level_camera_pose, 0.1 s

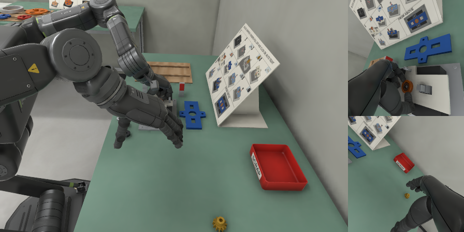R -43 332 341, 0 100 0, 97 0 24, 96, tips 15 -12 123, 21 106 124, 4 106 125, -13 107 122, -28 104 102. L -38 501 721, -8 99 11, -81 0 -59, 15, tips 17 -24 106, 18 -64 108, 6 -44 73, -10 -40 65, -21 -39 58. Base. Camera 557, 3 62 79, 100 -4 0
R489583335500600500597500524096t500500500i500500500m500500500r500500500l500500500 L491625430492599511419500441015t500500500i500500500m500500500r500500500l500500500 B500500500

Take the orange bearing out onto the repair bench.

L491625430492599511419500441013t500500499i500502499m500500497r500500497l501499497
